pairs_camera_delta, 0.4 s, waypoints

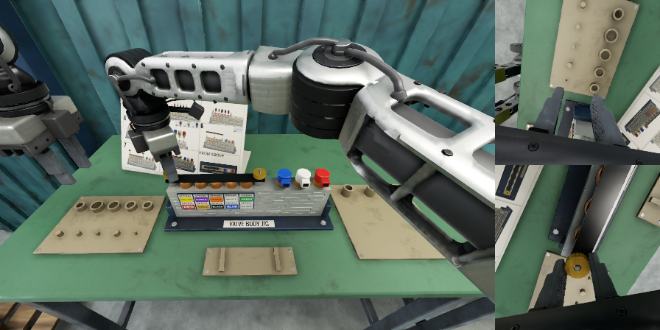R -176 15 435, 0 77 64, 57 53 -63, 29. L -325 9 360, -1 76 64, -2 -64 76, 36. Base. Head -8 40. Camera 441, 0 -77 -64

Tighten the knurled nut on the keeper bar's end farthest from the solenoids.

R: position x=+0 y=-1 z=+1 rotation rx=+0.0 ry=+37.7 rz=+31.5 grip=-29 | L: position x=+1 y=+0 z=+1 rotation rx=-0.1 ry=-0.1 rz=+0.0 | base forward=-1 left=+0 turn_left=+0.0
